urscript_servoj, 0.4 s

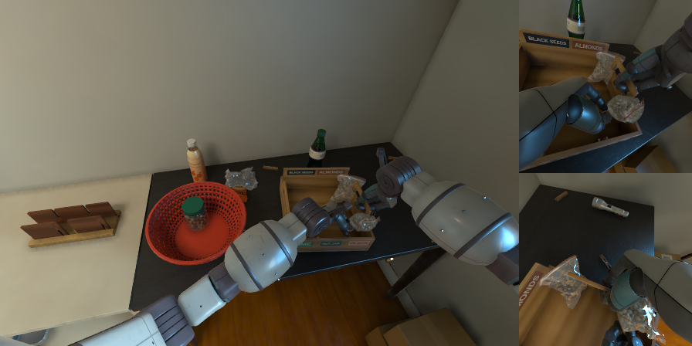R joints 57 42 -57 90 45 -79 125, 750 -229 846, 17 54 -83, 23 -84 -50, 0, tips 21 51 151, 30 63 152, 7 54 147. L joints 34 8 -43 93 18 -59 75, 649 -187 817, -5 -71 -71, -95 -18 25, 0, tips 30 -65 148, 30 -84 155, 7 -51 150. Torso joints 545. Base. Head 12 44. Camera 136 19 1528, 71 15 -69, 21 -98 0
servoj([0.9985, 0.7301, -0.9983, 1.5728, 0.7776, -1.3865, 2.1770]) # right
rq_move(255) # right
set_thumb([0.021, 0.051, 0.151]) # right
set_index([0.030, 0.063, 0.152]) # right
set_middle([0.007, 0.054, 0.147]) # right
servoj([0.5869, 0.1449, -0.7444, 1.6225, 0.3122, -1.0288, 1.3159]) # left
rq_move(255) # left
set_thumb([0.030, -0.065, 0.148]) # left
set_index([0.030, -0.084, 0.155]) # left
set_middle([0.007, -0.051, 0.150]) # left
set_torso([0.545])
set_base([0.000, 0.000, 0.0000])
set_head([0.2108, 0.7677])

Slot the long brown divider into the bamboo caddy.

servoj([0.9831, 0.7340, -0.9825, 1.5634, 0.8034, -1.3510, 2.1644]) # right
set_thumb([0.025, 0.081, 0.138]) # right
set_index([0.029, 0.047, 0.144]) # right
set_middle([0.007, 0.058, 0.149]) # right
servoj([0.6242, 0.1047, -0.7437, 1.5679, 0.3568, -1.0763, 1.3292]) # left
set_thumb([0.027, -0.082, 0.138]) # left
set_index([0.029, -0.058, 0.146]) # left
set_middle([0.007, -0.050, 0.148]) # left
set_torso([0.544])
set_base([0.000, 0.000, -0.0001])
set_head([0.2083, 0.7676])
